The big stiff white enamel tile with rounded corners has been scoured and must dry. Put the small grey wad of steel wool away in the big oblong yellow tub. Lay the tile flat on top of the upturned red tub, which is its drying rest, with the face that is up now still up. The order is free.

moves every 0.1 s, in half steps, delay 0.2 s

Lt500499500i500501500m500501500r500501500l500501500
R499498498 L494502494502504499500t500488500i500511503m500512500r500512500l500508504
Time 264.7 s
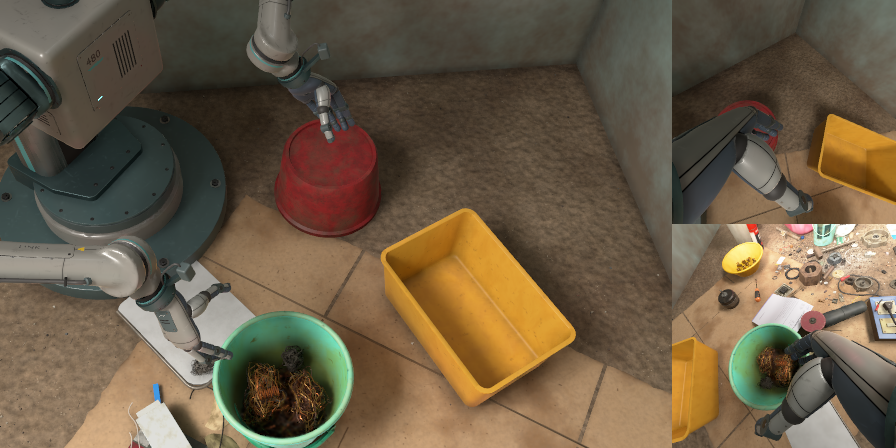C557 R464779386564564544504553416093t515490622i521603619m504605623r487605619l472601598e347719388 L514774489542563435464446424093t515510622i521397619m504395623r487394619l472398598e478690574

R494496494 L485504483505510497500i500510503r500512500
R489492490 L476508470509518495500t500489500m500511500r500511499
R486486485 L467512459512526493500t500495500m500505500r500503500l500505502
R482480478 L463516452516532491500t500496500i500504501m500504500r500503500
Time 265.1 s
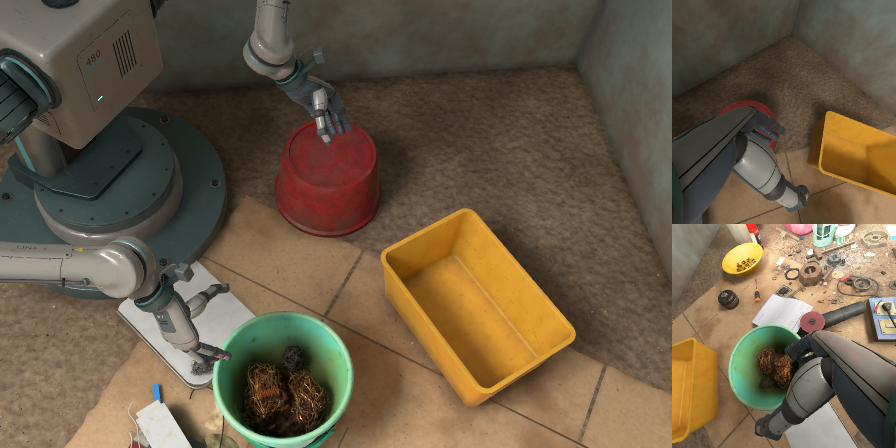C557 R463778385564564544504553416093t515490622i521603619m504605623r487605619l472601598e345721388 L511775485539565434457449425076t515498622i521406622m504407623r488407619l472406602e479688569

R478478474 L462516450516532491500t500496500i500503501m500501500
R472474468 L459514450516532491500t501480499i499511502m500506500r500502500
R470470464 L459514450516532491500t500495500i500504501m500502500
R469470463 L461514449514532492500t501484498i500510501m500506499
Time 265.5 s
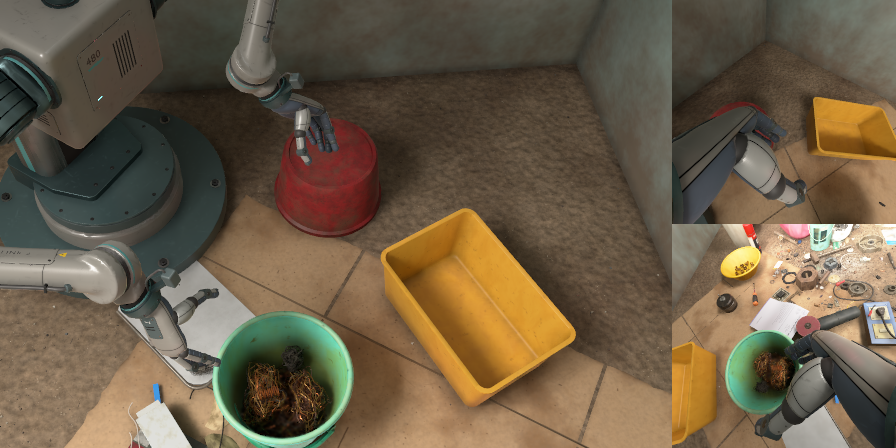C557 R458773379564564544504553416093t515490622i521603619m504605623r487605619l472601598e339727390 L502778474528570435437462432063t515489622i521412623m504411623r488410619l472409603e480684555

R468468461 L461514449514532492500t499510500i500496500m500498500
R470470464 L459514450516532491500
R472472468 L459512450516532491500
R478478474 L461514449514532492500t500505500
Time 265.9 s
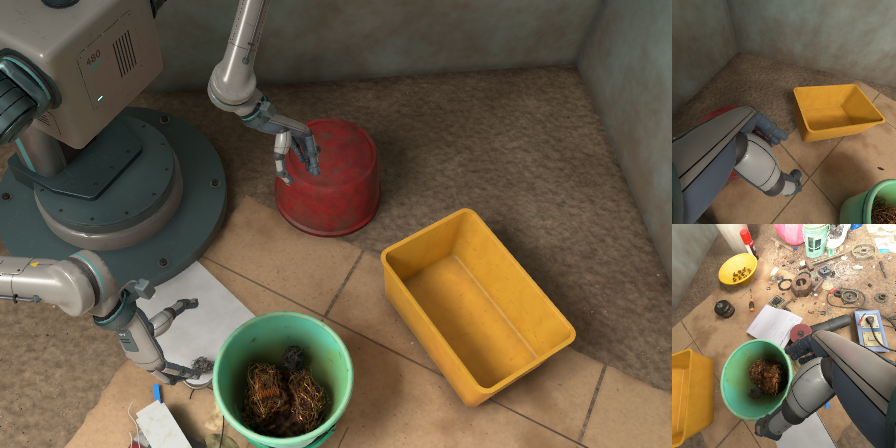C557 R451767371564564544504554416093t515490622i521603619m504605623r487605619l472601598e335735393 L492782463517576438420474446061t515489622i521413623m504412623r488410620l472409603e479682540

R482482478 L461514449514532492500
R485486483 L461514449516534491500
R490488487 L458514448515534489500
R493494492 L460514447513532490500
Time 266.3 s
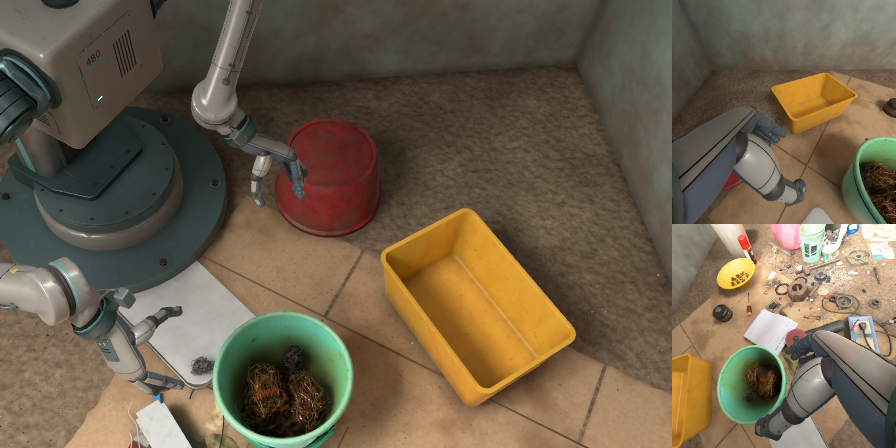C557 R446763366564564544504554416093t515490622i521603619m504605623r487605619l472601598e333737394 L483785452507583444407485465067t515494622i521412623m504411623r488410620l472409603e476682526

L460514447514532492500
R500500500 L461514449516532491500
L458514448516532491500
L458514448514530492500
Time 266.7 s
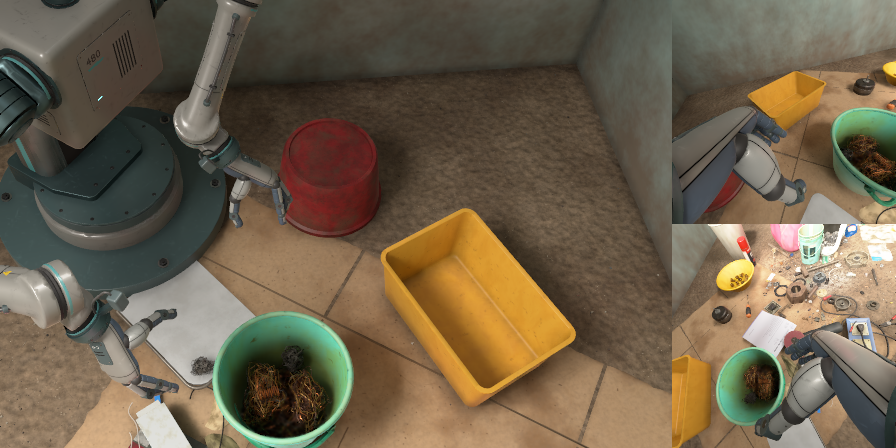C557 R445762365564564544504554416093t515490622i521603619m504605623r487605619l472601598e333737394 L474788440501588453401495488067t515494622i521411623m504411623r488410620l472409603e471683514

L458514448514532492500
L460514447516532491500
L459514445516532491500
L458514448514532492500
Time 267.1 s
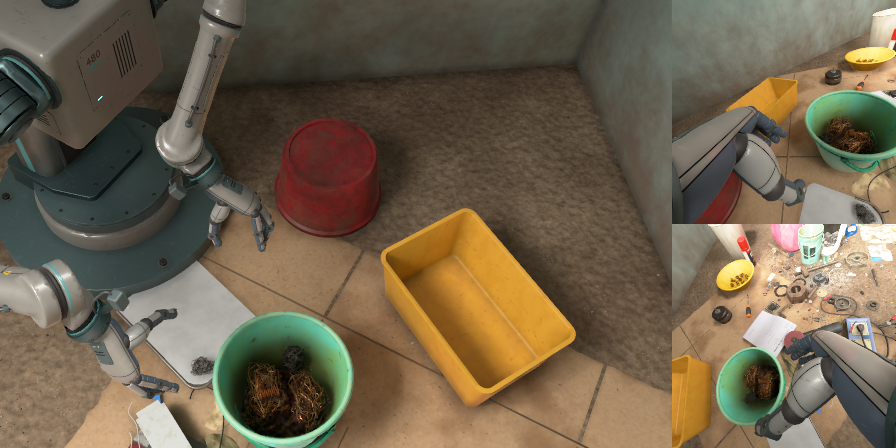C557 R445762365564564544504553416093t515490622i521603619m504605623r487605619l472601598e333737394 L465792429497593464401501512067t515494622i521411623m504411623r488410620l472409603e465686504

L457516446514532492500
L457516446514532492500e493534467
L457514446516532491500e507546473
L458514448515532489500e510550473
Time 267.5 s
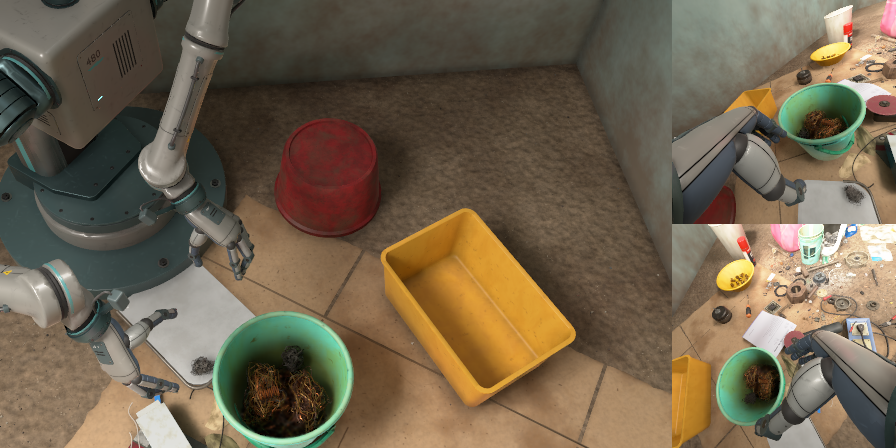C557 R445762365564564544504554416093t515490622i521603619m504605623r487605619l472601598e333737394 L455795418496597475407505536067t515494622i521411623m504411623r488410620l472409603e461691496

L457514446513532490500e504552472
L457516446514532492500e500554472
L458516448514532492500e498556473
L462512455511528491500e496552477
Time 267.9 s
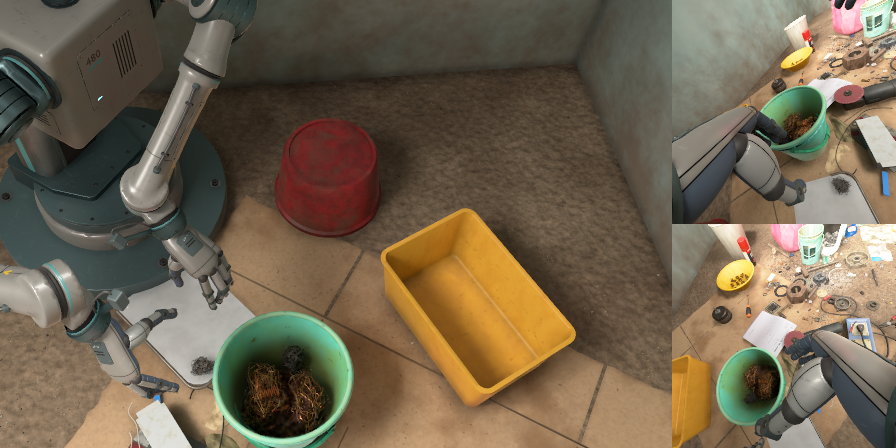C557 R445762365564564544504554416093t515490622i521603619m504605623r487605619l472601598e333737394 L446799407498599488418506557067t515494622i521411623m504411623r488410620l472409603e461703489

L473508465508522493500e497544483
L482506478505514497500e499528491
hold
hold
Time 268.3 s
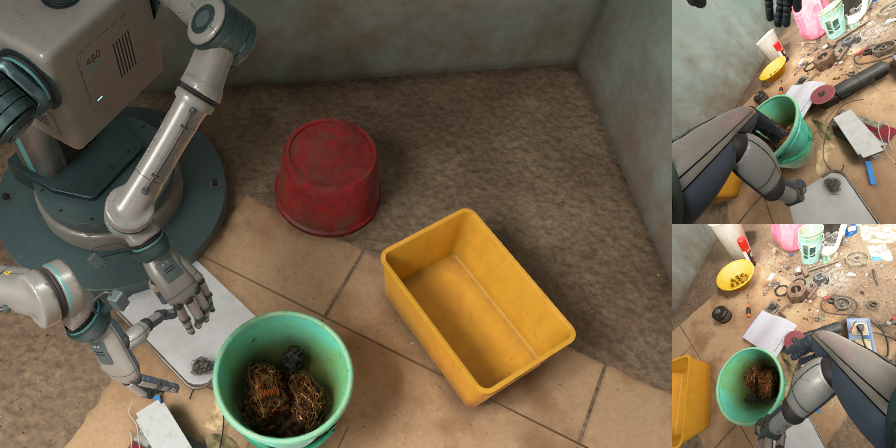C557 R445762365564564544504554416093t515490622i521603619m504605623r487605619l472601598e333737394 L440801399501600495429504570067t515494622i521411623m504411623r488410620l472409603e461712486

hold
R500504500 L500504500
R500512500e500510500 L500512500e500512500
R500522500e500524500 L500522500e500524500
R500532500e500534500 L500532500e501534502
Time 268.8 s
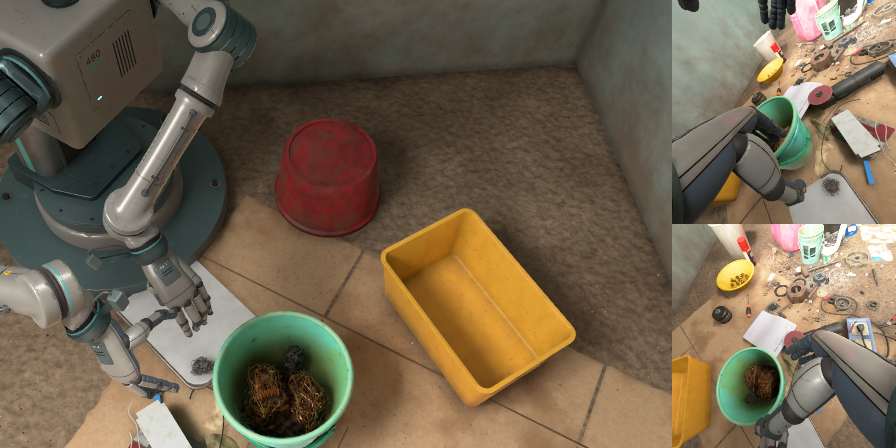C557 R445762365564564544504553416093t515490622i521603619m504605623r487605619l472601598e333738394 L439801399501600495429505571067t515494622i521411623m504411623r488410620l472409603e461713485

R500540500e500540500 L500540500e500540500
R500550500e498544501 L500550500e499546498
R500552500e498544501 L500552500e498548497
R500548500e500544500 L500548500e499544498
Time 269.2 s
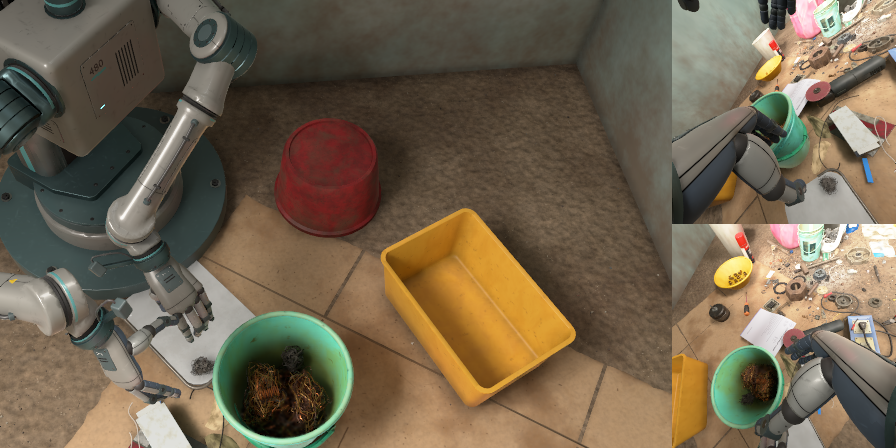C557 R445770365564564544504554416093t515490622i521603619m504605623r487605619l472601598e333746394 L440809399501600495429504571067t515494622i521411623m504411623r488410620l472409603e461722485

R500540500e500542500 L500540500e500540500
R500540500e500540500 L500540500e500540500
R500540500e500540500 L500538500e500540500
R500540500e500540500 L498540501e500542500
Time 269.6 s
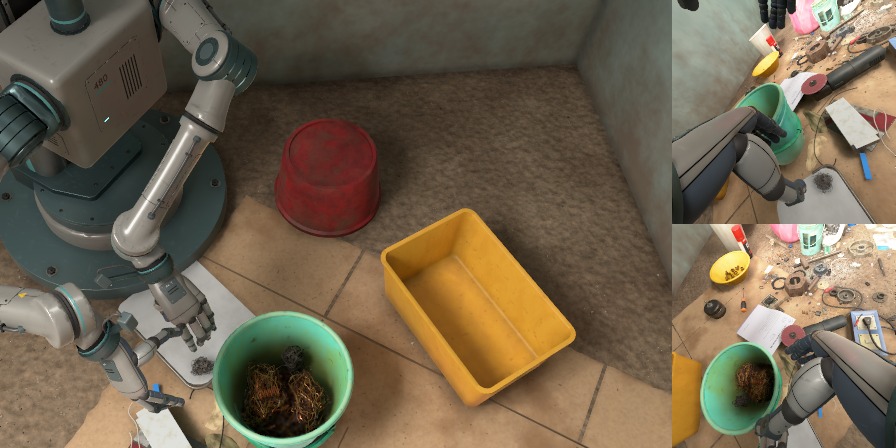C557 R445781365564564544504553416093t515490622i521603619m504605623r487605619l472601598e333756394 L440820399501600495429504570067t515494622i521411623m504411623r488410620l472409603e461731485

R500540500e500542500 L498542501e500542500
R500540500e500540500 L500540500e500540500
R500540500e500538500 L500538500e500540500
R500540500e500540500 L500540500e500540500
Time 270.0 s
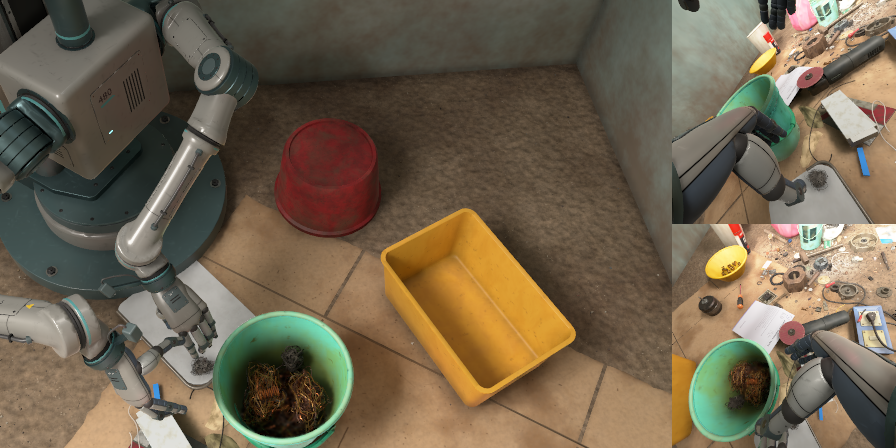C557 R445790365564564544504554416093t515490622i521603619m504605623r487605619l472601598e333765394 L439829399501600495429504571067t515494622i521411623m504411623r488410620l472409603e461740485

R500540500e500542500 L500542500e500540500
R500538500e500540500 L500538500e500540500
R500540500e500540500 L500538500e500540500
R500540500e500540500 L500540500e500540500
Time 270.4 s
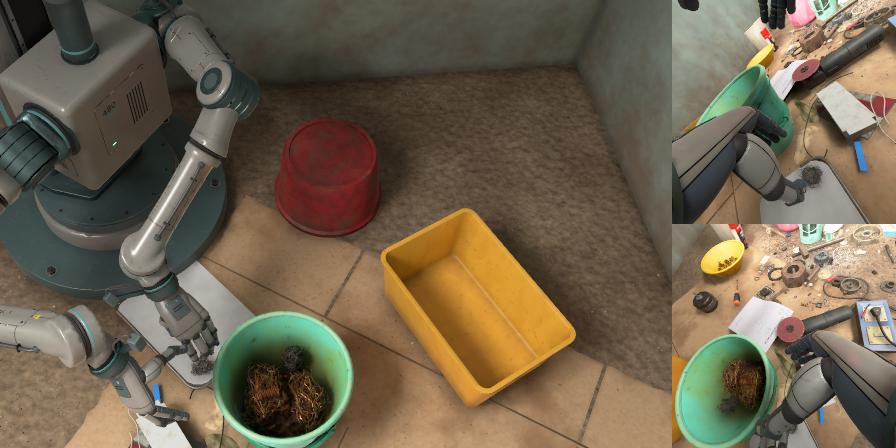C557 R445798365564564544504553416093t515490622i521603619m504605623r487605619l472601598e333774394 L440838399501600495429505570067t515494622i521411623m504411623r488410620l472409603e461749485

R500540500e500540500 L500540500e500540500
R500538500e500540500 L500538500e500538500
R500532500e502538499 L500532500e500536500
R500524500e502532499 L500524500e501528502
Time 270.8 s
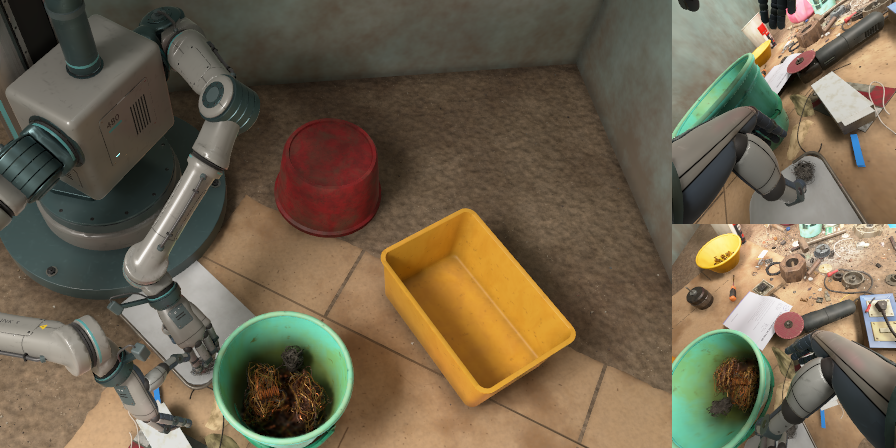C557 R445807365564564544504554416093t515490622i521603619m504605623r487605619l472601598e333782394 L439846399501600495429504571067t515494622i521411623m504411623r488410620l472409603e461758485

R500512500e502518499 L500512500e501516502
hold
R500500500
hold
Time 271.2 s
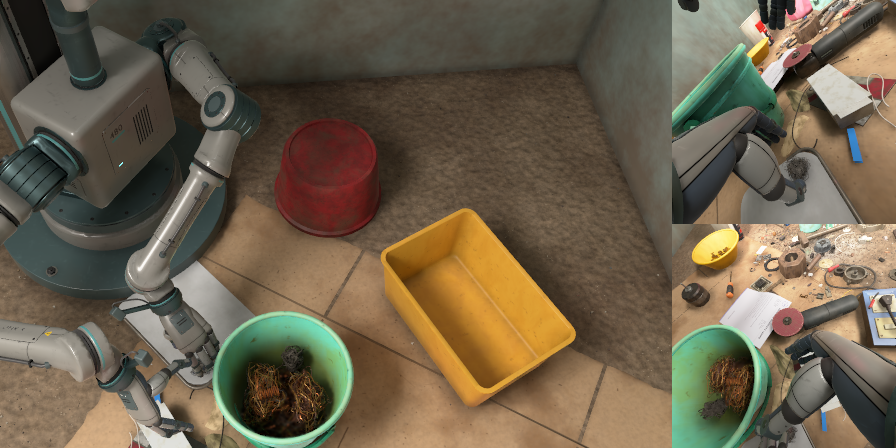C557 R445811365564564544504554416093t515490622i521603619m504605623r487605619l472601598e333787394 L439850399501600495429504571067t515494622i521411623m504411623r488410620l472409603e461761486

hold
L504512500500508500500t500498500i500502500r500504500e515518505
L508522502500518500500t501489500i500505501m500503500l500504502e528528512
L513532502500528500500t500497500i500503500l500498500e532530516
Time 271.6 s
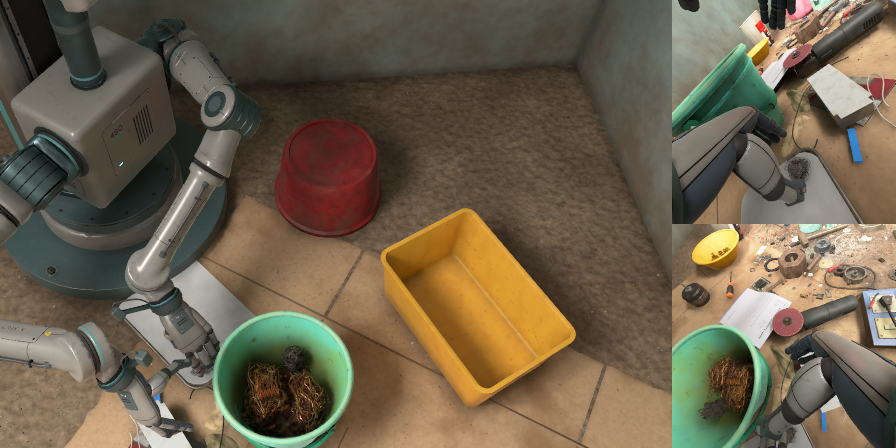C557 R445811365564564544504554416093t515490622i521603619m504605623r487605619l472601598e333787394 L440851399501600495431505572067t515493622i521412623m504411623r488411620l472409603e462763486

L513538502500532500500t501488499i500506501m500504500l501503501e531530517
L511544503500526500500t500503500i500500499m500501500r500501500
L508542502500518500500t500491499i500503500m500504499l500503501
L505538501500510500500t499506500i500498499m500500499
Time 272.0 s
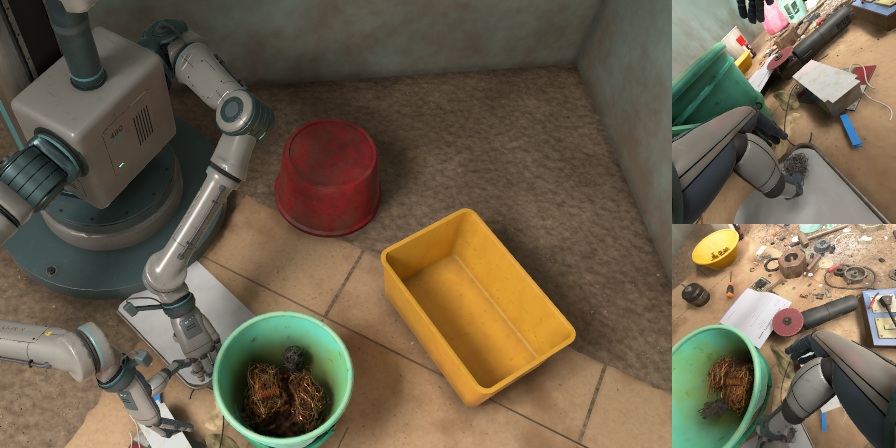C557 R445811365564564544504554416093t515490622i521603619m504605623r487605619l472601598e333787394 L442859399501600495447505585053t516484622i521417624m504415623r488414620l473412605e468769489

L503532501498504501500t500495499i500499500m500502500
L500526500t500507500i500497499m500498500
L500522500500500500500i500499500
L500516500
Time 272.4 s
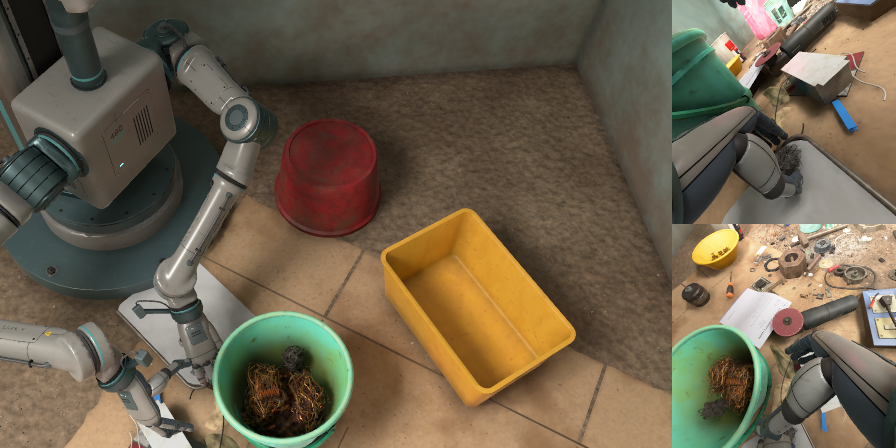C557 R445811365564564544504554416093t515490622i521603619m504605623r487605619l472601598e333787394 L443866399500600494451505587053t515484621i521416623m504416623r488414620l472413605e469774489

Lt500506501
Lt500506502
Lt500507502
Lt500508502
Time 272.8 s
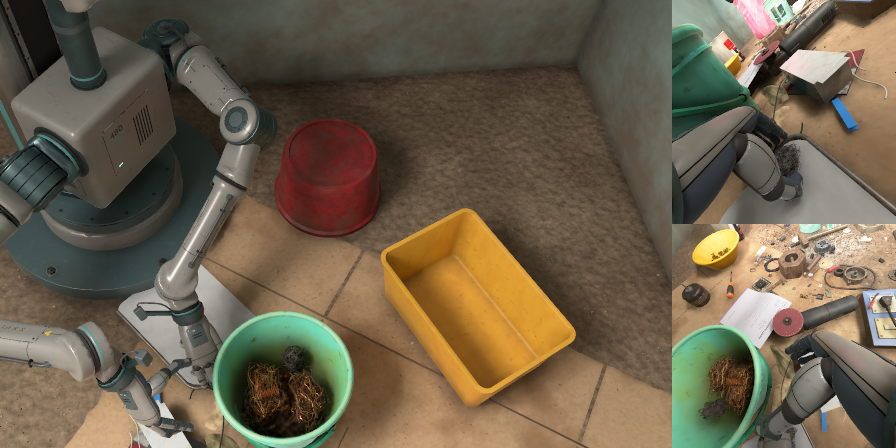C557 R445811365564564544504553416093t515490622i521603619m504605623r487605619l472601598e333787394 L443866399499600495451504587056t515486621i521415623m504415622r488414620l472413605e468774489

L500508507t500509502
L502500511t500501502i500504500m500506501r500506500l500504501
Lt499493501i500510500m500512501r500512500l500509502
L499502503t499490500i500510500m500512500r500512500l500509502
Lt499490499i500508500m500513500r500512500l500508502
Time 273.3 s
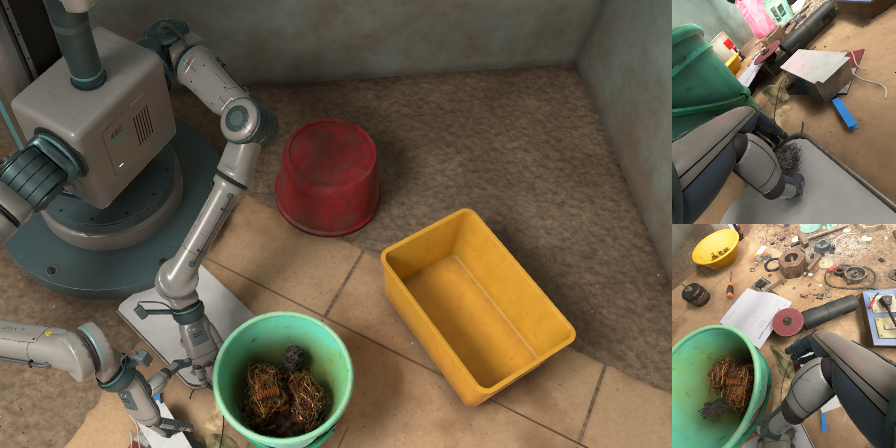C557 R445811365564564544504554416093t515490622i521603619m504605623r487605619l472601598e333787394 L444866400500600495451504587055t516488623i521418623m504418623r488418620l472416606e469773489

Li500513499m500513499r500513500l500512501
Lt500499500i500513499m500508500r500506500l500509500
Lt500503499i500501500m500499499
Li500496500l500502500
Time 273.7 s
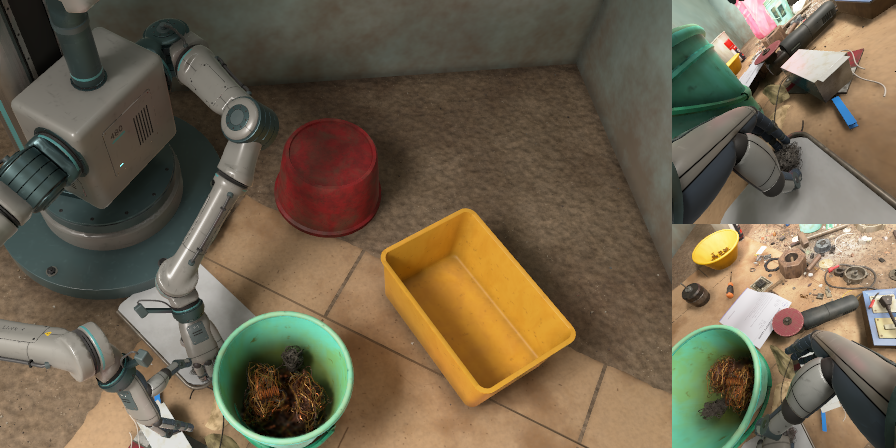C557 R445811365564564544504554416093t515490622i521603619m504605623r487605619l472601598e333787394 L444866400500600495451505587034t515481622i521432623m504431624r488435620l472429608e469773489

Lm500498499
Lt500496500i500504500m500505500r500504500l500504500
hold
Lr500504500l500504500
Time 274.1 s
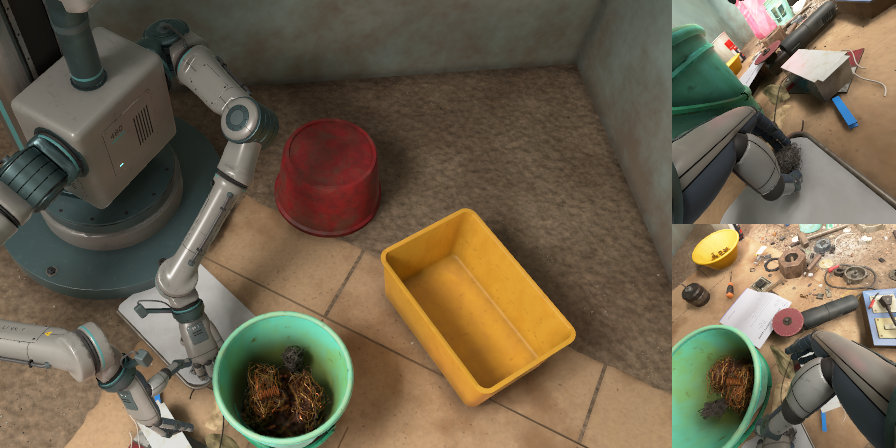C557 R445811365564564544504554416093t515490622i521603619m504605623r487605619l472601598e333787394 L444866400500600495451505587038t515483621i521430623m504430623r488434620l472433608e469773489

Li500501500m500503499
L500498500
L500488500t500497500
L500474500
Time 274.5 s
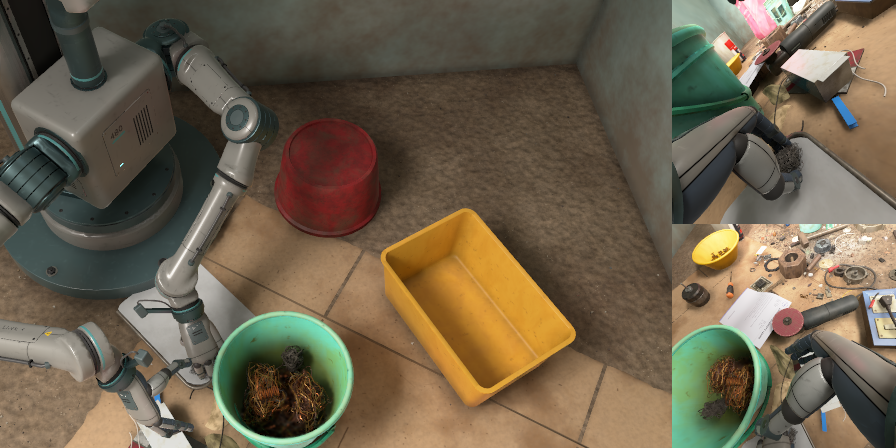C557 R445811365564564544504554416093t515490622i521603619m504605623r487605619l472601598e333787394 L444866400500600495451505587034t515482622i521434623m504432624r488439620l472437608e469773489

L502454499t500498499
L500440500
L500444500
L500460500e506478510
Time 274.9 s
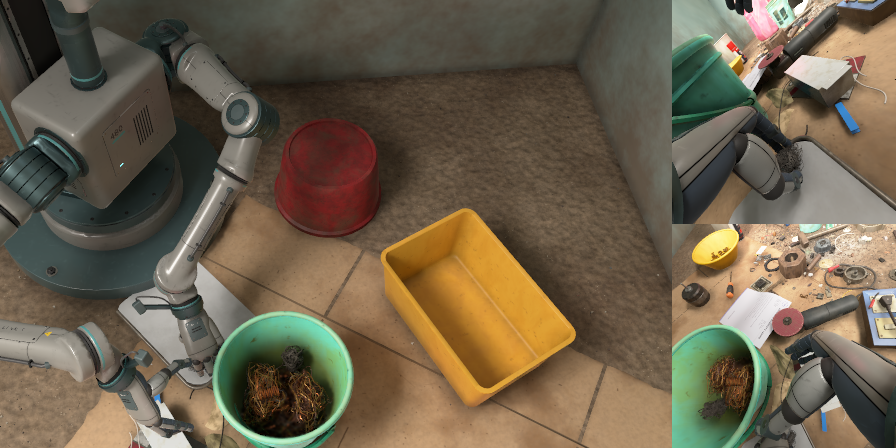C557 R445811365564564544504554416093t515490622i521603619m504605623r487605619l472601598e333787394 L444859400500600494451505587035t515483622i521434623m504433623r488439620l472438608e470767491

L500478500m500502500e506494506
hold
hold
hold
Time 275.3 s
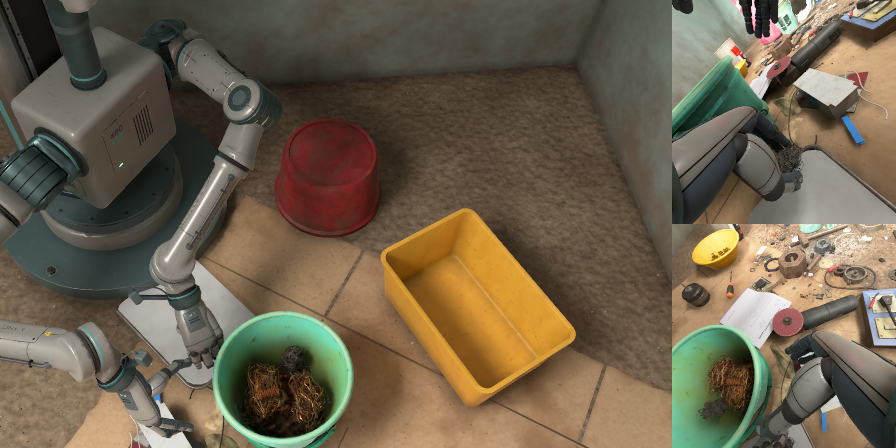C557 R445811365564564544504554416093t515490622i521603619m504605623r487605619l472601598e333787394 L444851400500600495451505587035t515483622i521434623m504432624r488439620l472438608e471764492

L509494511495498499500
L519484524488496495500
L530472540481492490500
L540464553474488487500
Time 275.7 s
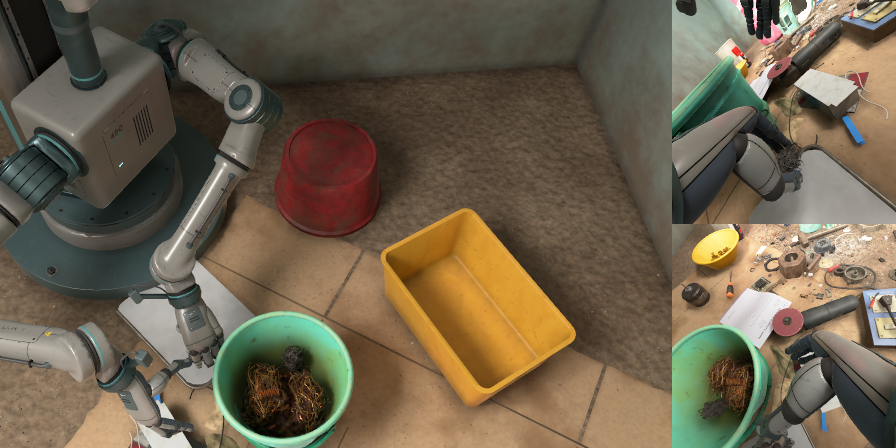C557 R445811365564564544504554416093t515490622i521603619m504605623r487605619l472601598e333787394 L445850402501600492451508587035t515483622i521434623m504432624r488439620l472438608e473762495

L547460561470486488500
L552458562470484488500
L564456562472482488500e526468557
L576456562475482489500e526470564
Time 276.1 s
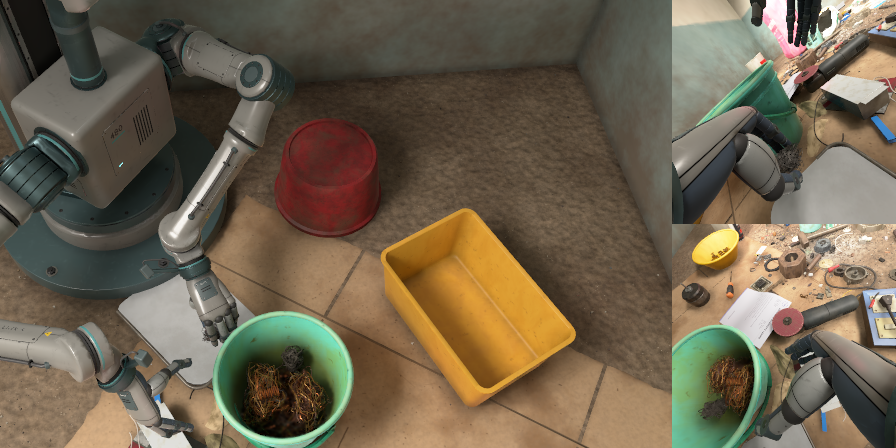C557 R445811365564564544504554416093t515490622i521603619m504605623r487605619l472601598e333787394 L454842413511595472445529578035t515483622i521434623m504432624r488439620l472438608e479753505

L582460557482482492500e522474566
L589460553485480495500e522476570
L592464546492482498500e521482571
L593468541496482500500e516486572
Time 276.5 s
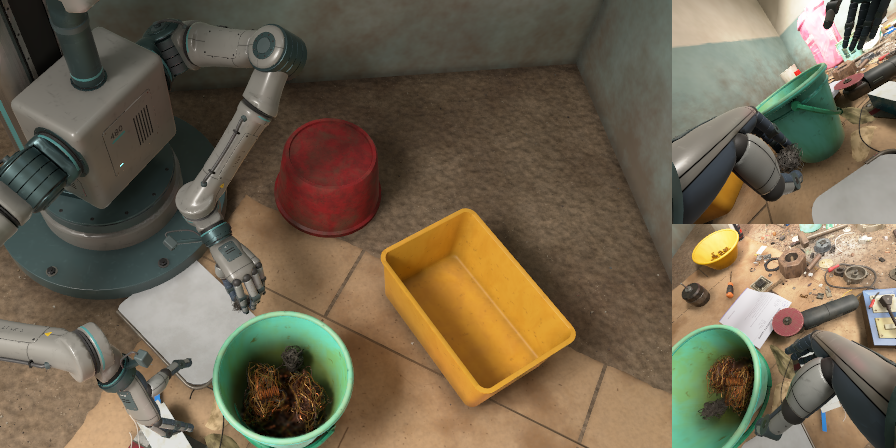C557 R445811365564564544504554416093t515490622i521603619m504605623r487605619l472601598e333787394 L471832425523588459438546563035t515483622i521434623m504432624r488439620l472438608e484747520

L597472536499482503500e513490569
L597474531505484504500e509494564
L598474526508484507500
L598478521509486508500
